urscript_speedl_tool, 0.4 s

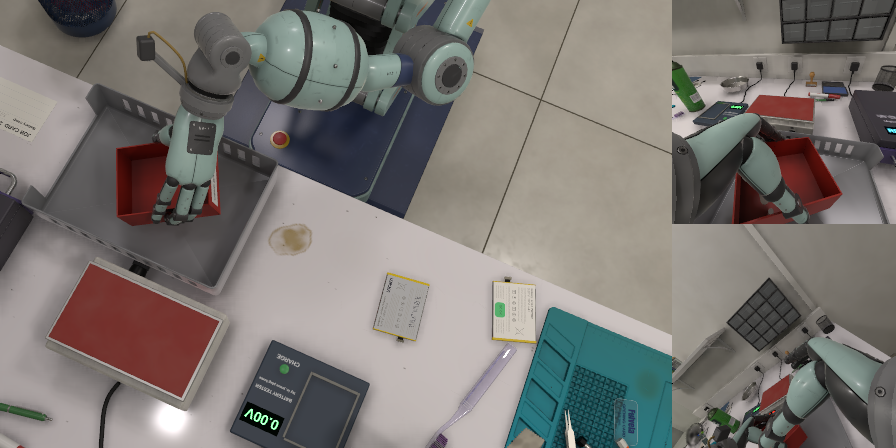R -322 720 510, 71 25 -65, -68 5 -73, 96, tips 15 -12 123, 21 106 124, 4 106 125, -13 107 122. L -181 903 350, -47 88 0, -11 -6 99, 96, tips 15 11 123, 21 -102 125, 4 -100 125, -13 -101 122. Camera 1010, 6 95 30, 100 -6 0

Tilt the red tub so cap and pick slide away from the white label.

speedl(in_tool([0.000, 0.000, 0.000, 0.00, 0.00, 0.00]), a=5) # right
rq_move(0) # right
set_thumb([0.000, 0.000, 0.000]) # right
set_index([0.000, 0.000, 0.000]) # right
set_middle([0.000, 0.000, 0.000]) # right
set_ring([0.000, 0.000, 0.000]) # right
speedl(in_tool([0.005, 0.000, 0.009, -0.01, -0.31, -0.03]), a=5) # left
rq_move(37) # left
set_thumb([0.000, 0.000, 0.000]) # left
set_index([0.000, 0.000, 0.000]) # left
set_middle([0.000, 0.000, 0.000]) # left
set_ring([0.000, 0.000, 0.000]) # left
